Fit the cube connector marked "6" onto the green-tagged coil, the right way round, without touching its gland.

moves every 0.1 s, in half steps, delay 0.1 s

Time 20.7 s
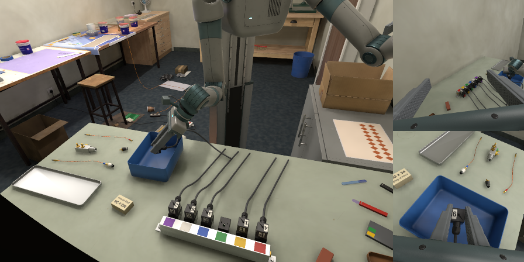C535 R451638422435576493488500599027e515617503 L626535393416522451449498586128e682574493

R554416421500472500500
R566436405500462500500
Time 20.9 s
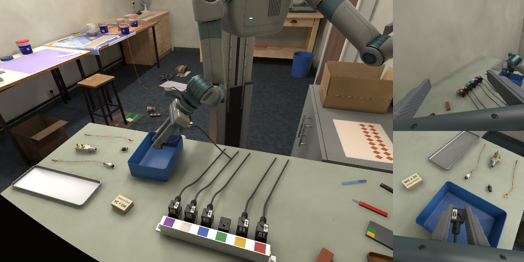C535 R455627416435576489483500599027e516617498 L626535393416522450449498586128e682574493

R569450400500456500500
R570462399500452500500
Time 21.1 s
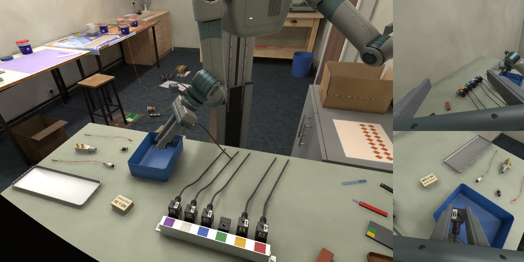C535 R461622407437575482472500596027e516616492 L626536393416522451449498586128e682574493

R570472404499452498500e499494458
R569480406499450498500e498494463
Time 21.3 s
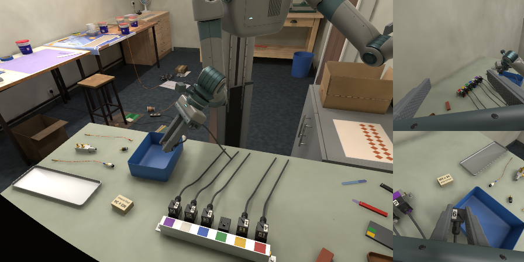C535 R467619399440575474459499591027e515615488 L626535393416522451449498586128e682574493

R567484407497452499500
R567490409497452499500
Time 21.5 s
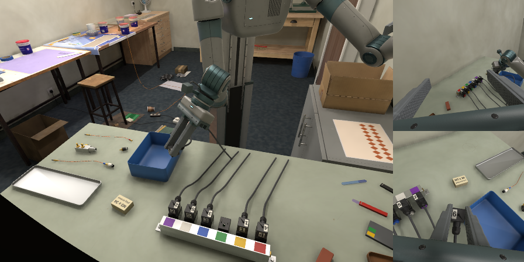C535 R473617391444576466447499585027e515615485 L626535393416522451449498586128e682574493

R567494409497452499500
R570498410499450498500
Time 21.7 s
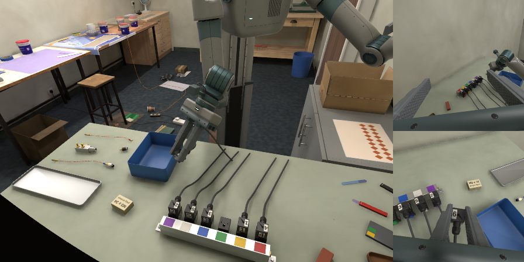C535 R479617383450576458436500576027e514614482 L626535393416522450449498586128e682574493

R571502408499450498500e483490461
R574508405499452498500e487488460
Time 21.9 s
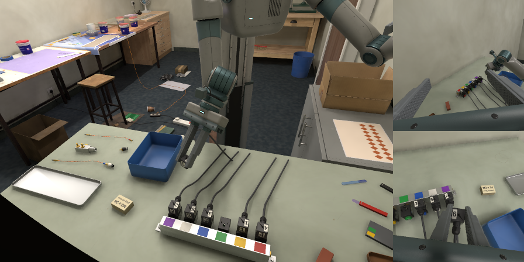C535 R485617375456576451425499566027e512614479 L626535393416522450449498586128e682574493

R577512401499452498500e466486454
R582518398497452499500e443484447
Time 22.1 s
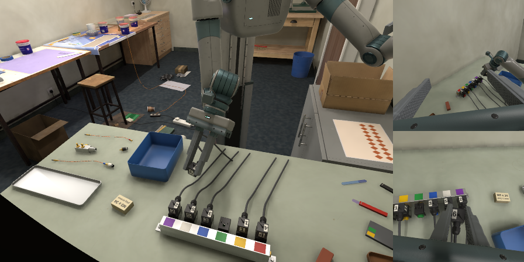C535 R491617367464576446417500555027e511613476 L626535393416522450449498586128e682574493

R581528398499456498500e424478441
R576540404499464498500e445478442
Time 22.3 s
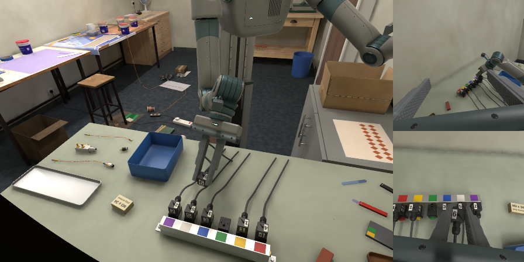C535 R498619358471575441410499544027e508612471 L626536393416522450449498586128e682574493

R565550416499476498500e479478448
R551556435e506486467
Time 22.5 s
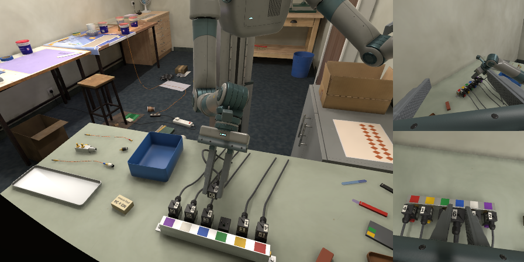C535 R505623350477576439406499534027e502610466 L626535393416522450449498586128e682574493

R535556457e515492481
R518550477e511498494
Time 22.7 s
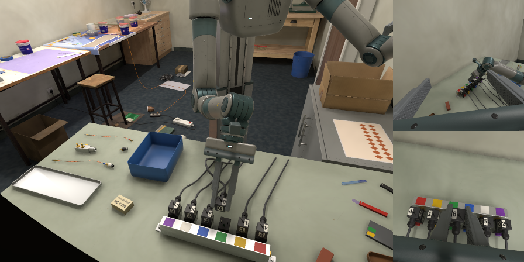C535 R509628344479576438405499531027e502608463 L626535393416522450449498586128e682574493

R506540494e505502503
R500526500e503502503
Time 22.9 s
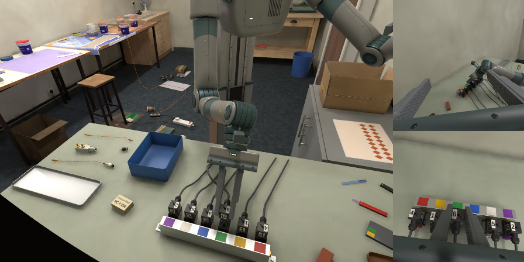C535 R511632342479576438405500531027e503608462 L626536393416522451449498586128e682574493

hold
hold
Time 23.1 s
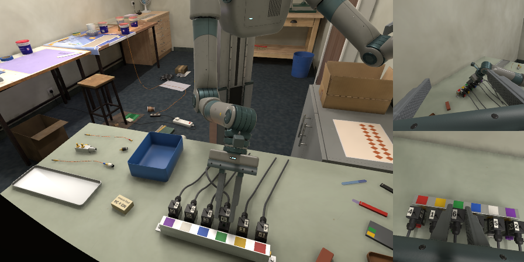C535 R511634342480575438405500531027e503608463 L626535393416522451449498586128e682574493

R501498502
hold
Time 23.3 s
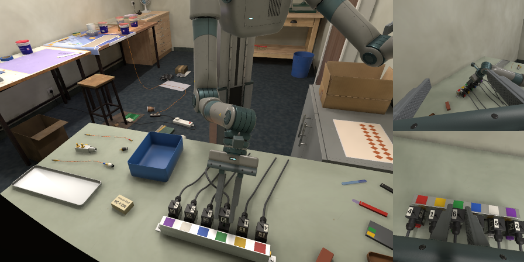C535 R511635342480576438405500531027e503608463 L626535393416522450449498586128e682574493

hold
hold
R499498503
